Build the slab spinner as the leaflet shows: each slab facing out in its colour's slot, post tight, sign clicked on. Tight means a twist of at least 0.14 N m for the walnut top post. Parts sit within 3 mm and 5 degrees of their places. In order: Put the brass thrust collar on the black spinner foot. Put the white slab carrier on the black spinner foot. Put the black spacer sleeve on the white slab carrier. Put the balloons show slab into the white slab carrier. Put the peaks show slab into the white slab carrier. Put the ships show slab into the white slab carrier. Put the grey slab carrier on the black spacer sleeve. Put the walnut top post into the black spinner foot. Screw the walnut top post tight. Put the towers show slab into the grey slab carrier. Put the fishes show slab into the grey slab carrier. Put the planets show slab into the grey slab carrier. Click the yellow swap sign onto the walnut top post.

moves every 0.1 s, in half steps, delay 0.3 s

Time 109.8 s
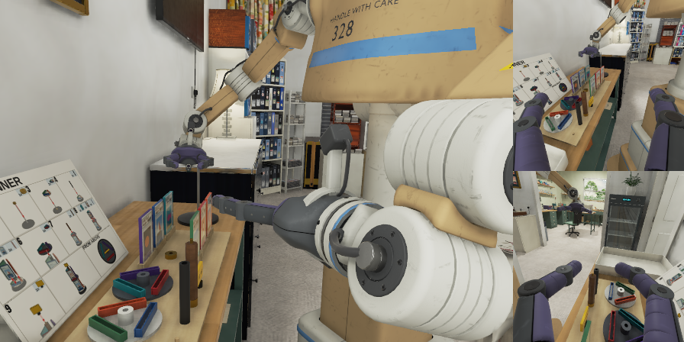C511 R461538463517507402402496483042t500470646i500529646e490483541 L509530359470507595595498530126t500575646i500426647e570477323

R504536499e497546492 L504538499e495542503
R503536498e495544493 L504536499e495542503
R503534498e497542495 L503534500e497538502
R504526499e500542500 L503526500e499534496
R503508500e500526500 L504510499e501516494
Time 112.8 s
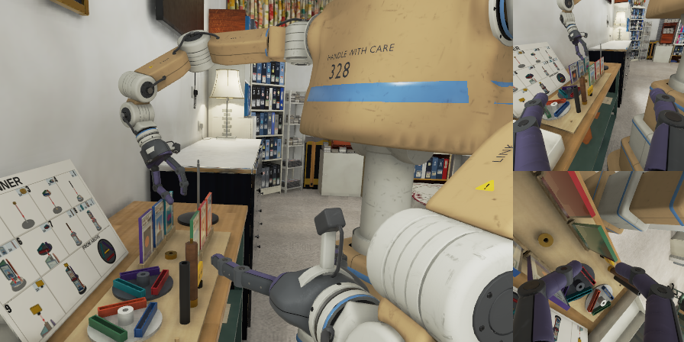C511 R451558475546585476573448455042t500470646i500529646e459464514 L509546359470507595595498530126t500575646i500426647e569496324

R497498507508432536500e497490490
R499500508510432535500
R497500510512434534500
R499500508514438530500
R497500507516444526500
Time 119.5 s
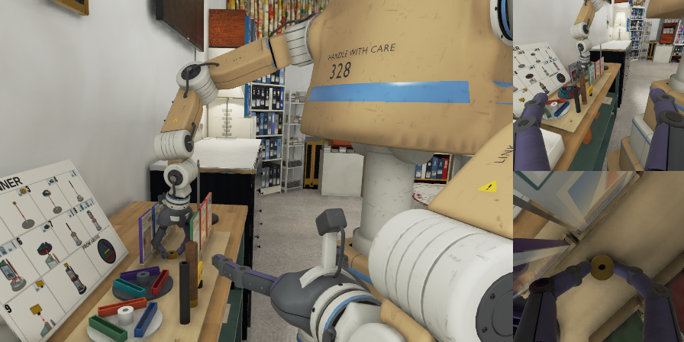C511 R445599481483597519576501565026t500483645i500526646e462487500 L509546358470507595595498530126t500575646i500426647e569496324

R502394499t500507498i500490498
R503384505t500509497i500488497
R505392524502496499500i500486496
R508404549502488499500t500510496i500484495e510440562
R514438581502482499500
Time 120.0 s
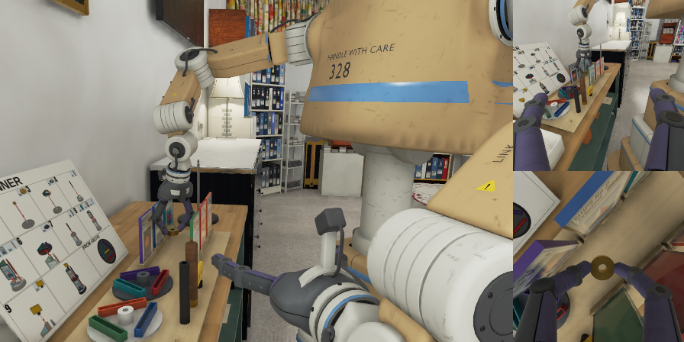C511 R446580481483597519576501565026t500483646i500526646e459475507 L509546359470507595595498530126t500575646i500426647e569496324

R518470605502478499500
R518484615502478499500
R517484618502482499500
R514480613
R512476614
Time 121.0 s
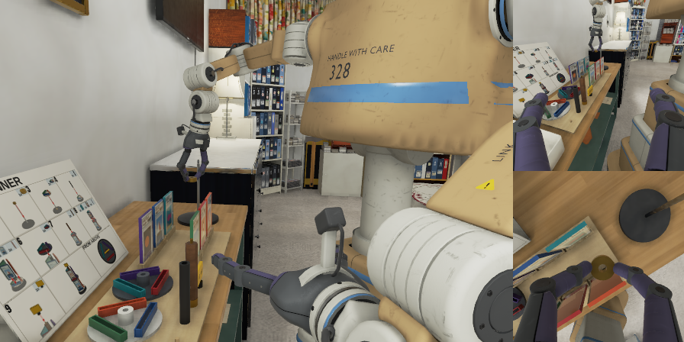C511 R451555528480597515562500579025t500484646i500526646e492465557 L509546359470507595595498530126t500575646i500426647e569496324

R479438574503524500500e504468499
R487464561503518500500e499472498
R500496544e503482500
R504502527501504502500
hold
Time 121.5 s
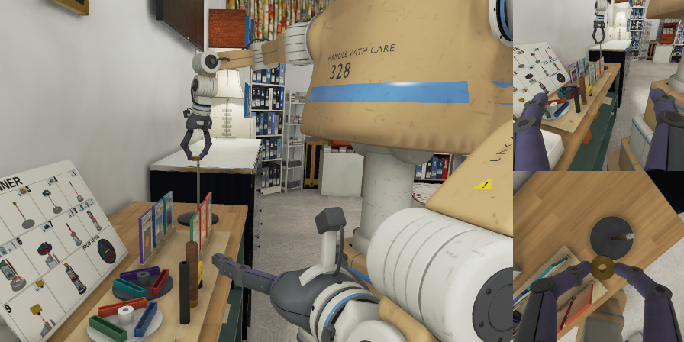C511 R448542555483597518573500568025t500484646i500526646e505459564 L509546359470507595595498530126t500575646i500426647e568496324

hold
R503498498
hold
R504496499503500500500
R505498504506500505500
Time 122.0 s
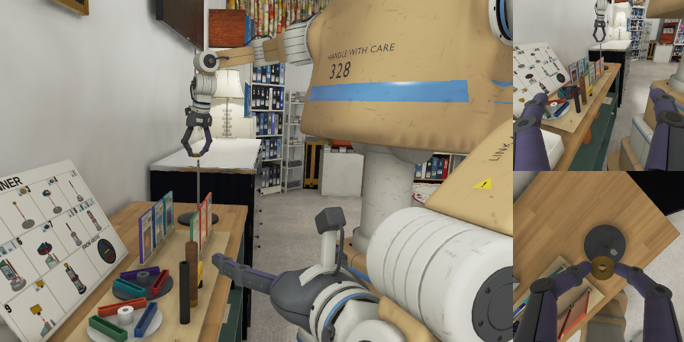C511 R448542561483597519576500565025t500484646i500526646e506456564 L509546359470507595595498530126t500575646i500426647e568496324

R506498508513500511500
R506500513518500514500
R509500516523500518500
R509500516525500521500
R508502514522498521500
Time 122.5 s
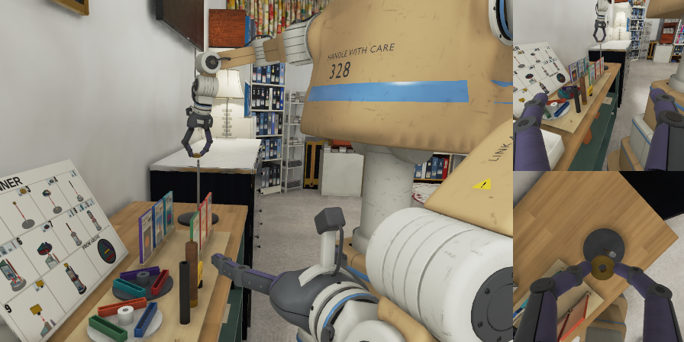C511 R448543562480595524576500565025t500484646i500526646e508456564 L509546359470507595595498530126t500575646i500426647e568496324

R508508511516498516500
R507512507510500510500
R504512502
R503512500
R503512500
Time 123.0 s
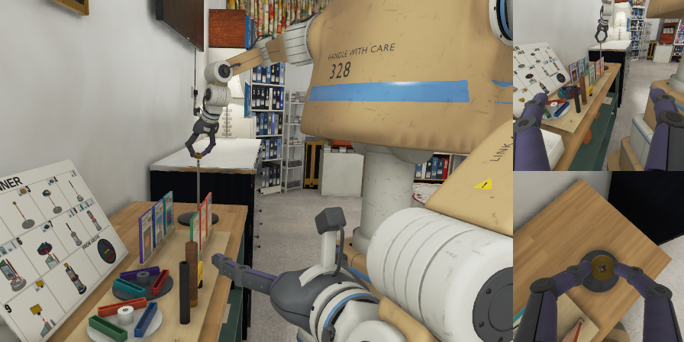C511 R449544567465584542576500565025t500484646i500526646e511455565 L509546359470507595595498530126t500575646i500426647e568496324

R503510500
Rt500506498i500489497
R502500499t500503499i500493498
hold
Rt500504499
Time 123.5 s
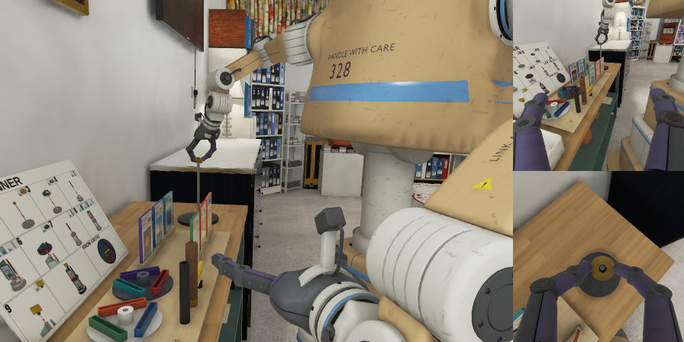C511 R449548567463582543576500565025t500484646i500526646e509456565 L509546359470507595595498530126t500575646i500426647e568496324

R504500499503500500500i500494499
R503516498509500506500
R503534498515500514500
R503546498517500517500
R505550497518500514500t500505498i500492498
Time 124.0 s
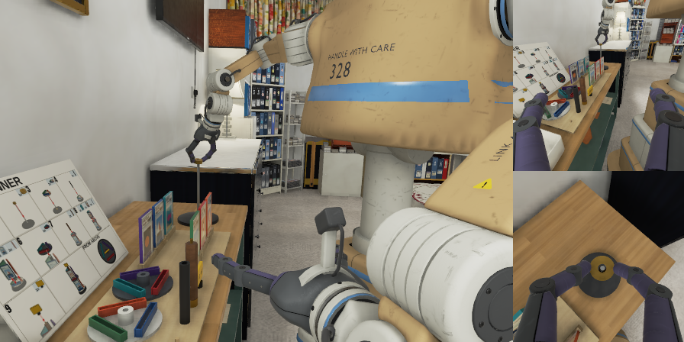C511 R449549567463582544576500565027t500483646i500526646e508456565 L509546359470507595595498530126t500575646i500426647e568496324

R506554498514500512500t500506498i500490498
R504558499509500509500t500507498i500488497
R504560499t500508497i500487496
R504564499t500509497i500485496
R504568499t500510496i500484495
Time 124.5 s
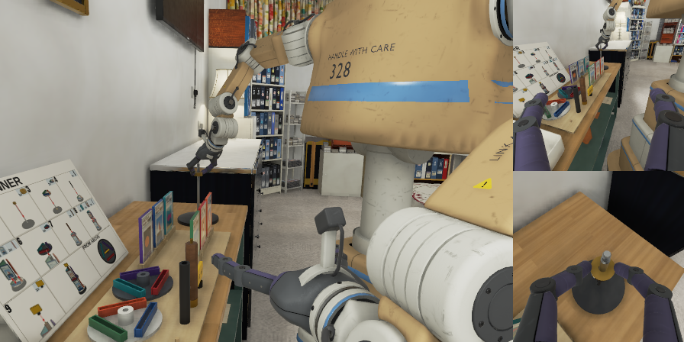C511 R449562567454570555576500565026t500483646i500527646e495462559 L509546359470507595595498530126t500575646i500426647e568496324

R504568499e465554461
R503566498e475560461
R504566499
R504562499
R503556498
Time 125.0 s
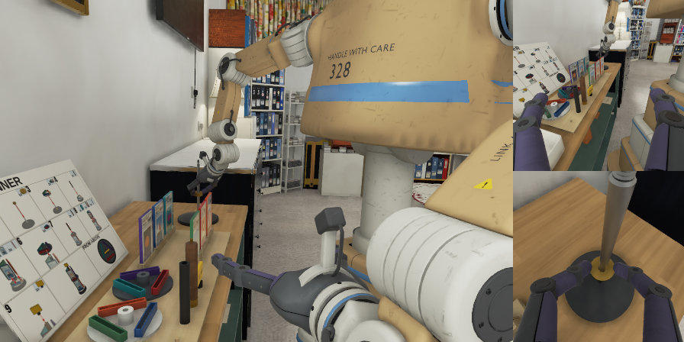C511 R449581567453568556576500565025t500484646i500526646e482475549 L509546359470507595595498530126t500575646i500426647e568496324

R503538498
R504520499
R504508499
Rt500506498i500489497
Rt500508498i500488497
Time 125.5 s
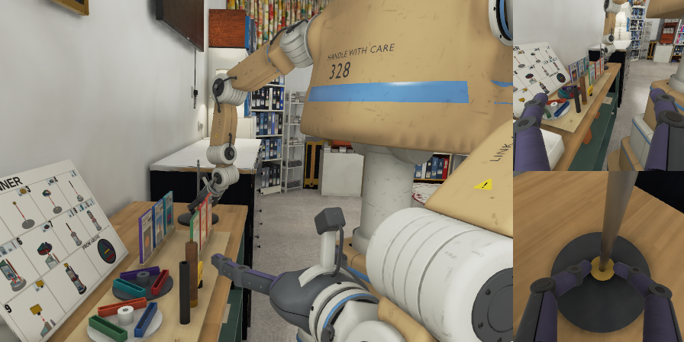C511 R449597567453568556576500565025t500484646i500526646e479490539 L509546359470507595595498530126t500575646i500426647e568496324

Rt500509497i500486496
Rt500507497i500489497
Rt500502499i500496499
Rt500499500i500501500
R503502498t500497500i500503500
Rt500494500i500505500
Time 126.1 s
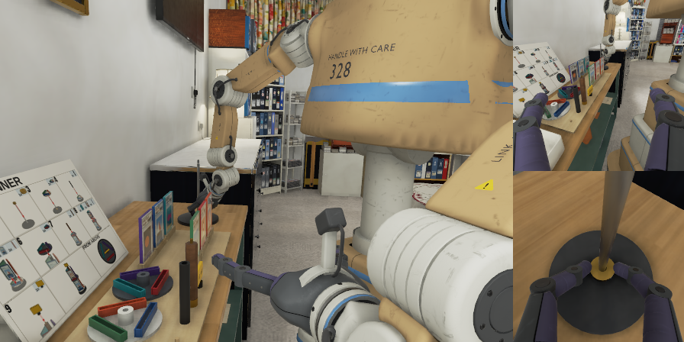C511 R449598567452568556576500565026t500483646i500526646e479491538 L509546359470507595595498530126t500575646i500426647e568496324

Rt500486500i500508500
Rt500484501i500509501
Rt500483501i500510501
Rt500487502i500510502
Rt500500501i500510502
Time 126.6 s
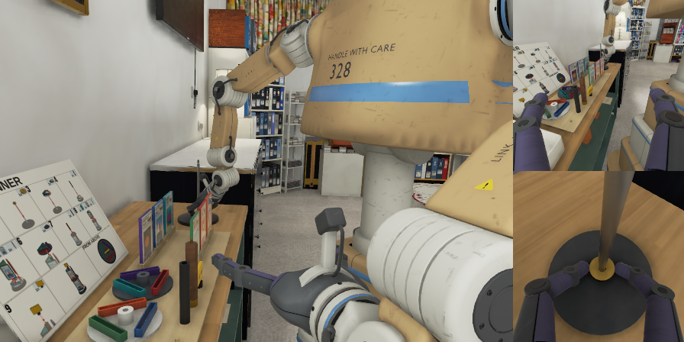C511 R449598567453568556576500565034t500478644i500529645e479491538 L509546359470507595595498530126t500575646i500426647e568496324

Rt500505500i500510502
Rt500506500i500510502
Ri500511502
R506496501
R508470497t500501500i500512502
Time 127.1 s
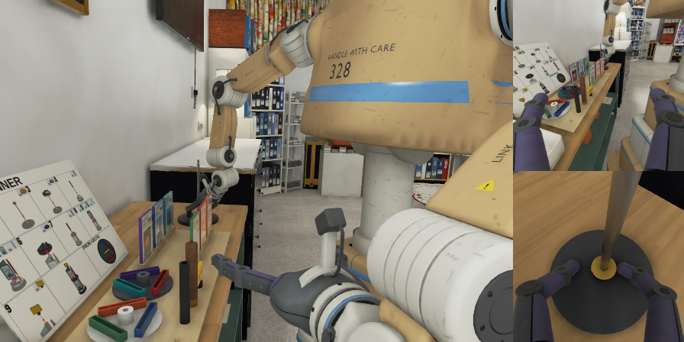C511 R449598567453568556576500565047t500468646i500531646e479491538 L509546359470507595595498530126t500575646i500426647e568496324

R513438491
R525416473i500496500
R534406461i500488499
R525392470i500487499
R512382482500498500500
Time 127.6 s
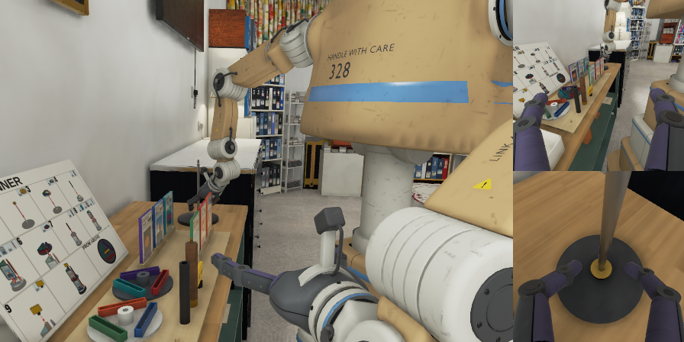C511 R451590565453568556576500565055t500470646i500542648e479485542 L509546359470507595595498530126t500575646i500426647e568496324

R505384469493492493500
R502402444485484486500
R501438416478474476500
R501472391474468470500
R498490384474464467500
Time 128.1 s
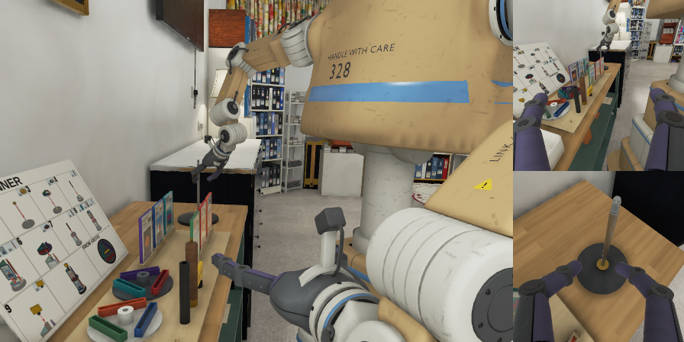C511 R455562555453573551574500568042t500470646i500529647e489465556 L509546359470507595595498530126t500575646i500426647e568496324

R496492380476460466500
R491492377481456467500
R487490379486452470500
R482490378490446473500
R478490383494444477500
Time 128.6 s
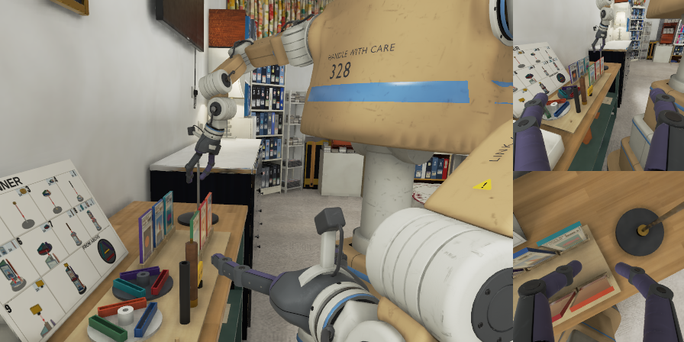C511 R454557525466592519548500588042t500471646i500529647e491461557 L509546359470507595595498530126t500575646i500426647e568496324

R474488381496440481500e431516427
R471486380498440484500e430512412
R473488382500440490500e434500404
R477494379499442496500e441486400
R480498379498448504500
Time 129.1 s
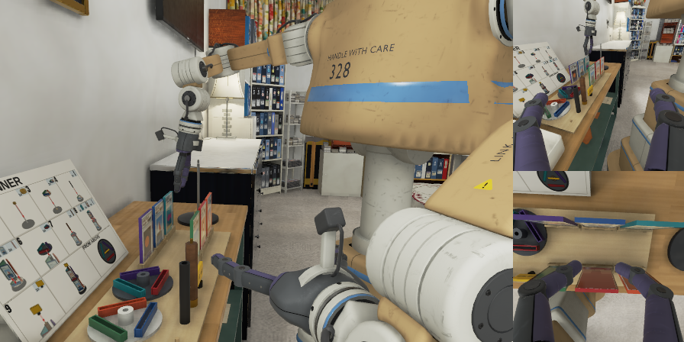C511 R448555492484599500497500600042t500471646i500529647e474468542 L509546359470507595595498530126t500575646i500426647e568496324

R488504383495454511500
R496512380490458517500
R499516381483464524500
R504522382476468529500
R509528385472472532500
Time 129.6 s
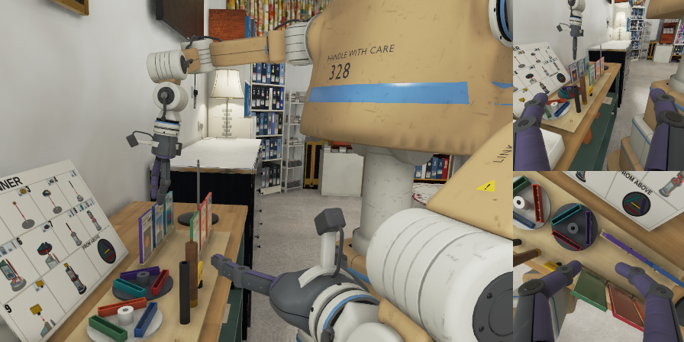C511 R442556459485599491449500586042t500471646i500529647e460467516 L509546359470507595595498530126t500575646i500426647e569496323

R510530387469474532500
R510532387466474532500e510554473
R508534391465476530500e515556472
R508540401467478526500e515552460
R506568432474486519500e515544445
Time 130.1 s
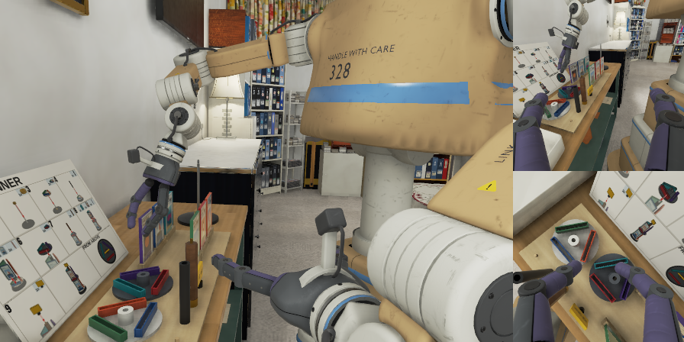C511 R443563425467587464426500568042t500471646i500529647e459478503 L509546359470507595595498530126t500575646i500426647e569496323

R502592469484494509500e519542437
R501586494492498503500e524546454
R501568504e525544473
R503538508
R503512508498500501500
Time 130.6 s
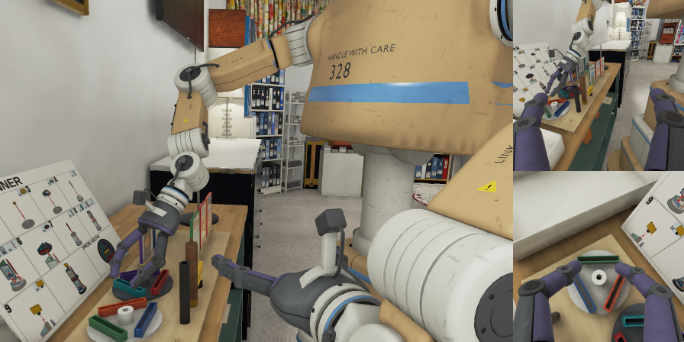C511 R444581405461572443418500557042t500471646i500529647e463490489 L509546358470507595595498530126t500575646i500426647e569496324

hold
R501498504
hold
hold
hold
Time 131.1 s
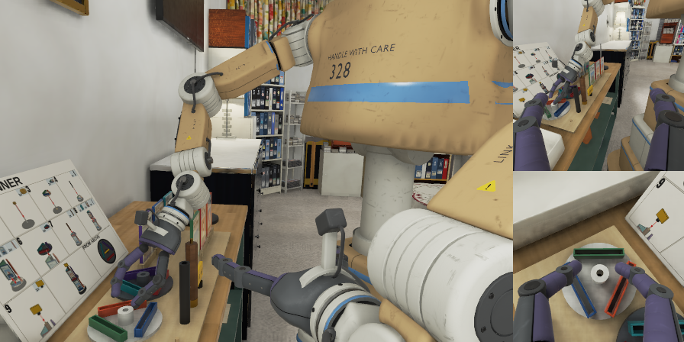C511 R444588406461571442417500556042t500471646i500529647e466495486 L509546358470507595595498530126t500575646i500426647e569496324

R501498504
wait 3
R501514502t500503499i500496499
R500530503498502501500t500506499i500491498
R500534503t500502499i500497499
R501530502t500506499i500492498
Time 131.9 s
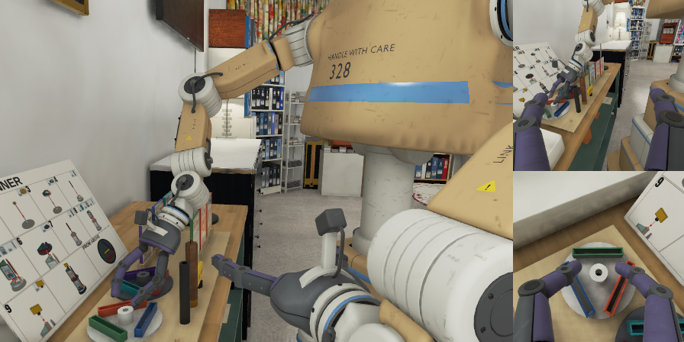C511 R443588406460571442417500556042t500471646i500529647e466496486 L509546358470507595595498530126t500575646i500426647e569496324

R501518502t500499501i500502501
Rt500499501
hold
Ri500503501
Ri500503501
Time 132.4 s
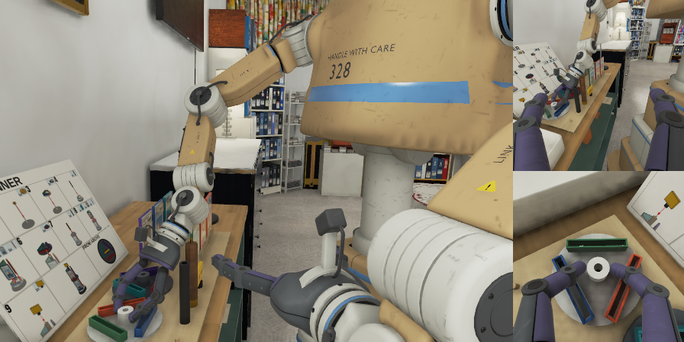C511 R443596406460571442418500557030t500476646i500522645e470502483 L509546358470507595595498530126t500575646i500426647e569496324

Rt500505500i500497501
Ri500496500
Rt500505500i500495500
Rt500505500i500494500
Rt500505500i500499500
Rt500505498i500492497
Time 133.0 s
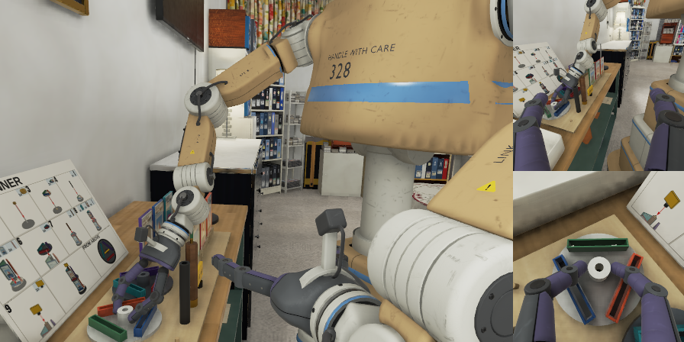C511 R443596406460571442418500557027t500478646i500522647e470502483 L509546358470507595595498530126t500575646i500426647e569496324

Rt500514494i500477490
Rt500523489i500464481
R501492502t500525487i500462479
R501472502t500525487
R501448502
R501420502i500463480
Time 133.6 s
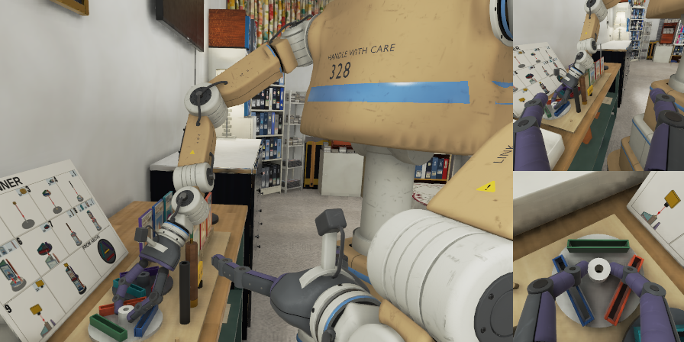C511 R443596406460571442418500557020t500482646i500519646e470502483 L509546358470507595595498530126t500575646i500426647e569496324

R501398502t500524488
R501384502
R499378506500502500500
R496390532500514500500
R491410563500528500500
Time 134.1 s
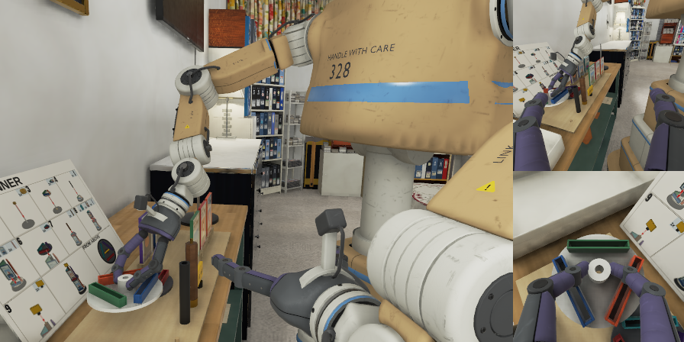C511 R443578407459570442418500557020t500482645i500519646e463491489 L509546358470507595595498530126t500575646i500426647e569496324

R487440588500538500500
R481460607500546500500
R480472617502550499500
R481476614503550500500
R480474617501550502500
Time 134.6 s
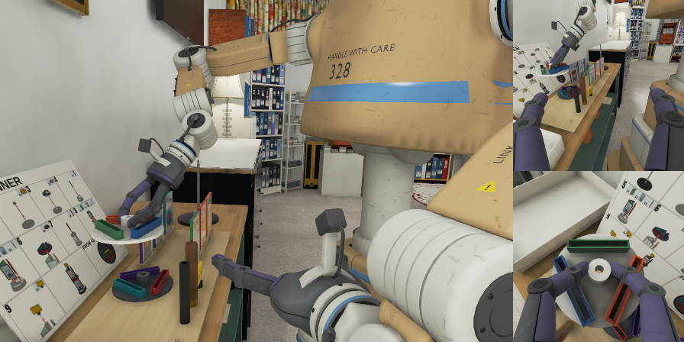C511 R440555422448570452433500574020t500482645i500519646e459476503 L509546359470507595595498530126t500575646i500426647e569496324

R480474617501548502500
R480474617501544502500e501492512
R479472618503540500500e497470510
R480470617503536500500e502460523
R483470620503534500500e515466548
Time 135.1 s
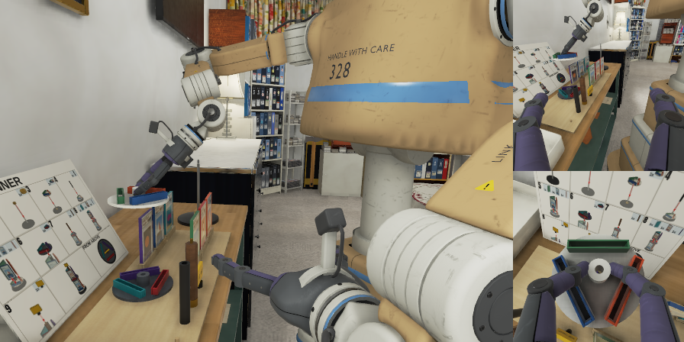C511 R435548454433571478470501595020t500482645i500519646e461475515 L509546359470507595595498530126t500575646i500426647e569496324

R485470621503530500500
R487468620503526500500
R489466619503524500500 L504496502
R490466617500522500500
R491466619500522500500
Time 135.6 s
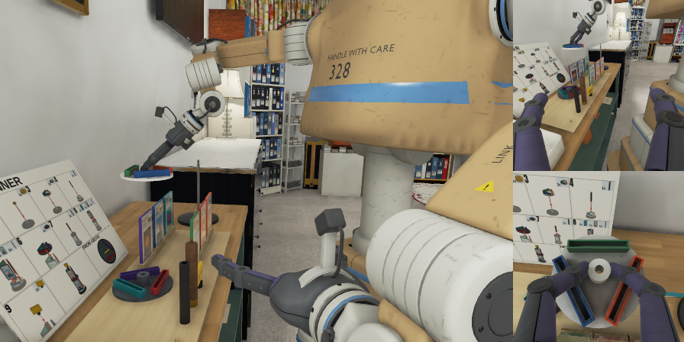C511 R430540486429571499499500600020t500482645i500519646e465466529 L509546359470507595595498530126t500575646i500426647e569496324

R493466618501522502500
R494470615501524502500
R494474615501526502500
R496482616500528500500e568506533
R499488616498530501500
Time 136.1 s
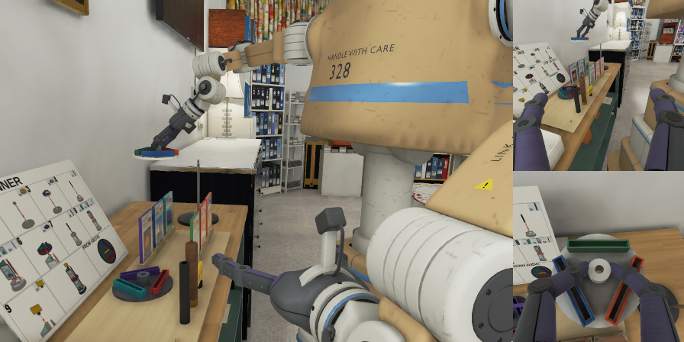C511 R427532518431571514520500598020t500482645i500519646e489463556 L509546359470507595595498530126t500575646i500426647e568496324

R501494619500534503500
R506500619501536502500
R506504619501538502500
R505508614501540502500e501504502
R507510610503540500500e490508497
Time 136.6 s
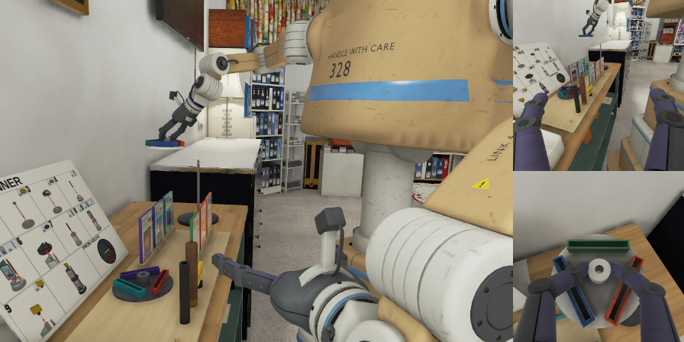C511 R426530551437571533547501588020t500482645i500519646e508463565 L509546359470507595595498530126t500575646i500426647e568496325

R511512602502538499500
R525514559500526500500
R535514512501512502500
R527506493
hold
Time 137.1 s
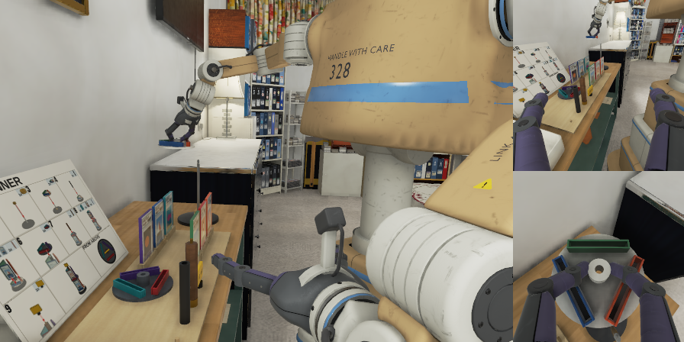C511 R428534581453571552574500567020t500482645i500519646e509464565 L509546359470507595595498530126t500575646i500426647e568496324

R503498498500502500500
hold
hold
hold
hold
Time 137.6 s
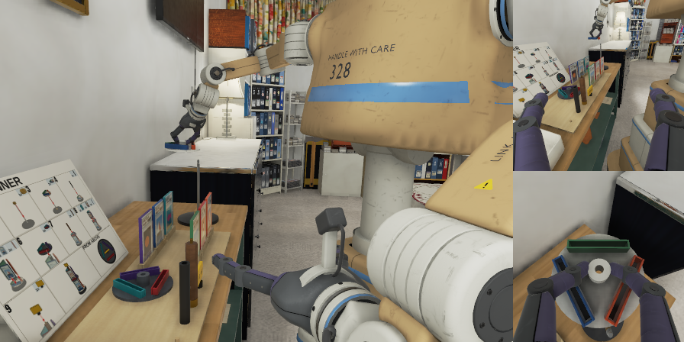C511 R432536581454570554577501564020t500482645i500519646e511463565 L509546359470507595595498530126t500575646i500426647e568496324

R505494497
R507494495
hold
hold
R518502487499500498500
R536506474
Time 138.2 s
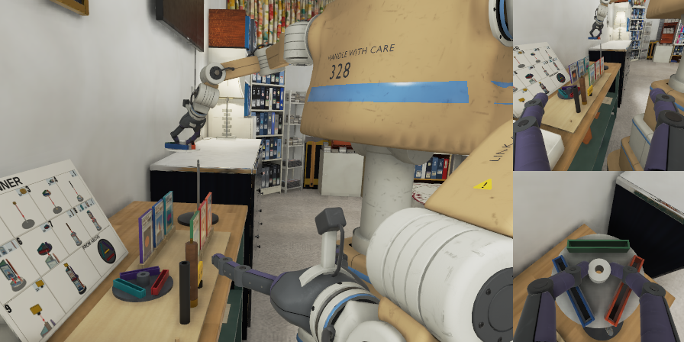C511 R432535580454570554577500564020t500482645i500519646e511463565 L509546359470507595595498530126t500575646i500426647e568496324

R545508470e512504504
R547508469499498498500e514506502
R547510469
R548510471
R539512475499500498500
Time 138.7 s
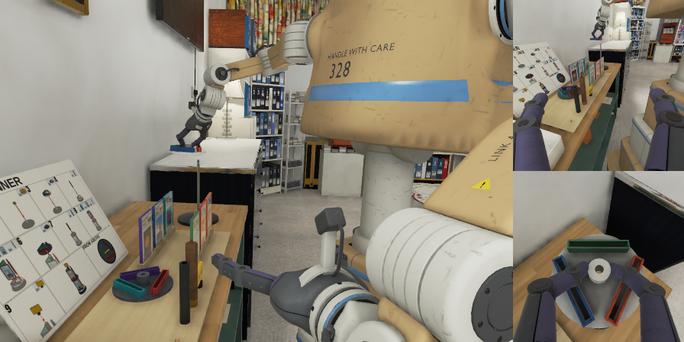C511 R439537575454571554577500564020t500482645i500519646e513464566 L509546359470507595595498530126t500575646i500426647e568496324

R529516482
R515516490
R506516498
R503514500
R504510499
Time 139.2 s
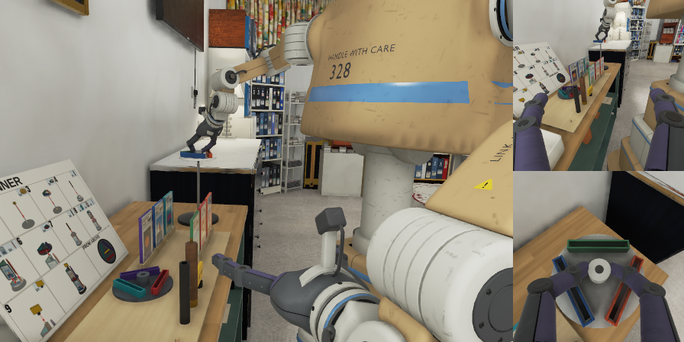C511 R449542569455572553576500565020t500482645i500519646e514463566 L509546359470507595595498530126t500575646i500426647e568496324

R504504499
hold
hold
R503522498e493510497
R503546498
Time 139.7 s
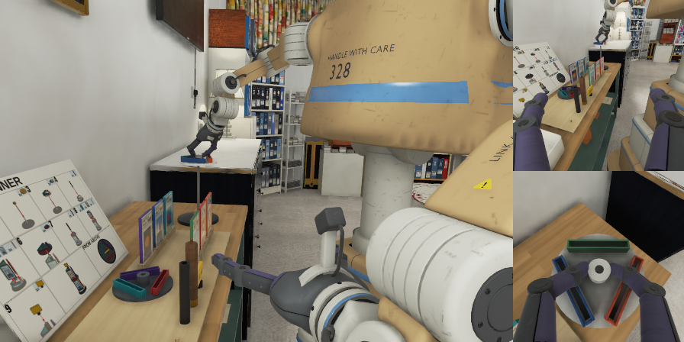C511 R449546569455572553576500565020t500482645i500519646e513463566 L509546359470507595595498530126t500575646i500426647e568496324

R502560499
R503564500e440492481
R503564500e423492471
R504568499e416504464
R504566499e423520457
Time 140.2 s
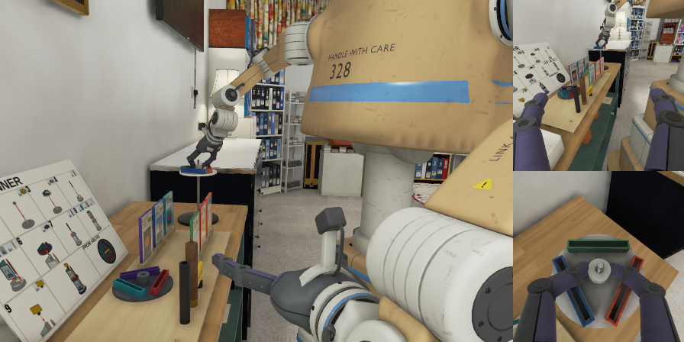C511 R449556569455572554576499565020t500482645i500519646e509465565 L509546359470507595595498530126t500575646i500426647e568496324

R504568499e428534453
R503564498e441542451
R503566498e452550453
R504564499e469554460
R503556498e486554470
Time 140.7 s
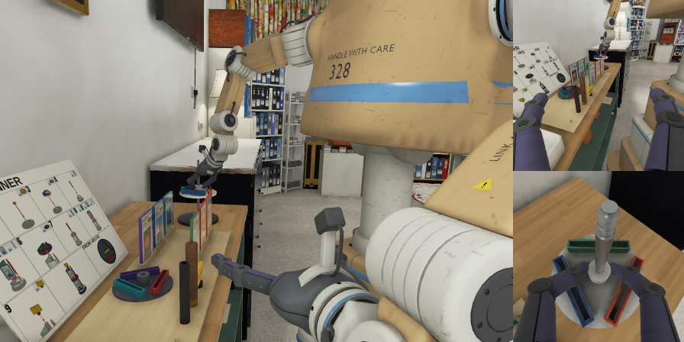C511 R449576569455572553576500565019t500483645i500519646e488468555 L509546359470507595595498530126t500575646i500426647e568496324

R503540498e497542482
R504522499
R504506499
hold
hold
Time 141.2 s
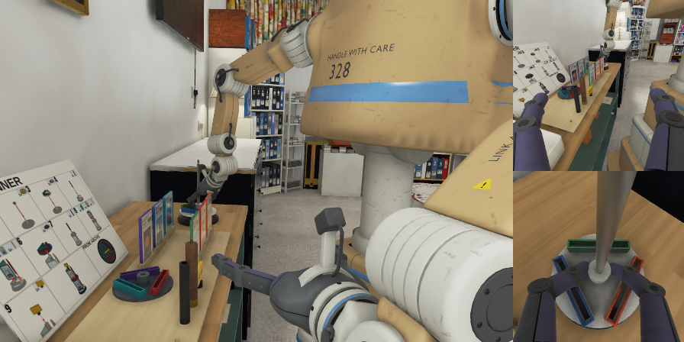C511 R449592568455572553576500565019t500483645i500519646e481482545 L509546359470507595595498530126t500575646i500426647e568496324

Rt500519492i500471487
Rt500506498i500489497
Rt500499500i500501500
Rt500497500i500503500
Rt500496500i500504500
hold
Ri500503500
Ri500504501
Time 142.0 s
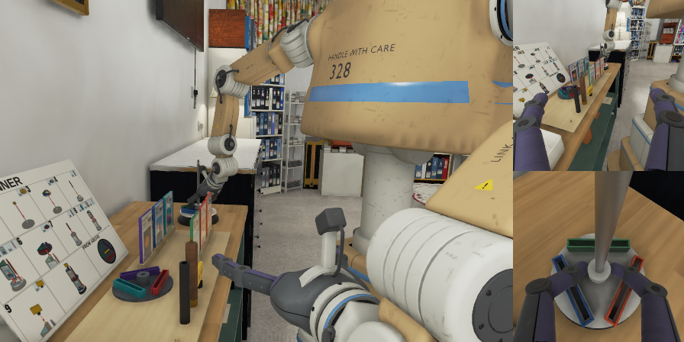C511 R449592568455572553576500565025t500479645i500521646e481483545 L509546359470507595595498530126t500575646i500426647e568496324

hold
Ri500504501
Ri500505501
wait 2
R514472485i500505501
R526442471t500499500i500506501
R530414469t500499500i500502500
R524400468497502500500t500498501i500499500
R508404460487506489500
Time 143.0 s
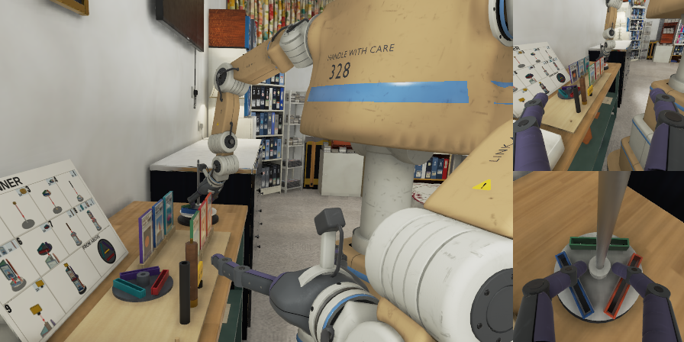C511 R451588566455572553576500565032t500477645i500526647e481481546 L509546359470507595595498530126t500575646i500426647e568496324

R496414449476512480500t500498501
R490434441466520473500t500499500
R488450432459524470500t500499500
R492456420455526471500
R496454407453526472500
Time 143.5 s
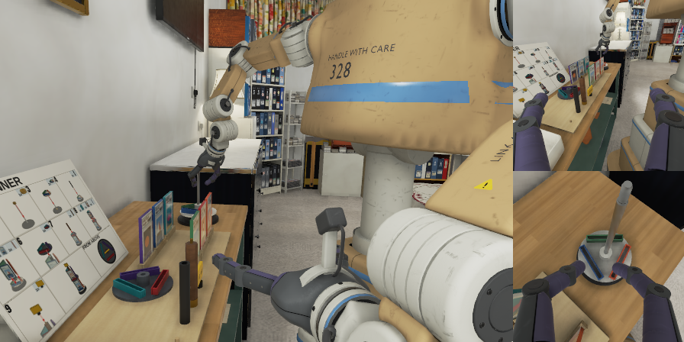C511 R453566554466583545580500560034t500475646i500525647e490464556 L509546359470507595595498530126t500575646i500426647e568496324

R501452398455526475500
R506452391458528479500
R512452386461528483500
R516452388466526487500
R520452390469524490500
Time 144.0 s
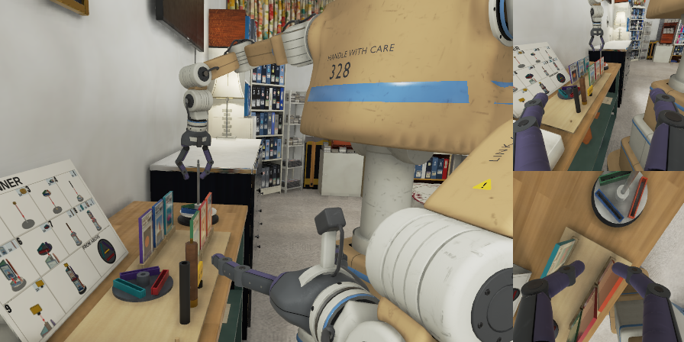C511 R452555530495599511592501540034t500474646i500525647e490461556 L509546359470507595595498530126t500575646i500426647e568496324

R522456389471524494500
R522462386474526494500
R521470384475526496500
R523482381476528497500
R523492378479530498500
